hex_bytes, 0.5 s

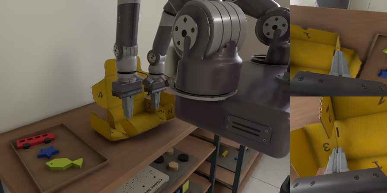R 45 378 919, -2 100 1, -72 -1 -70, 2. L -60 321 706, 1 100 0, -73 0 -68, 0. Base. Camera 428, 0 34 94, 100 0 0

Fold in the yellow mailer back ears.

83B7FE835800800800FFF6DE8068B1800800800FFF800800800
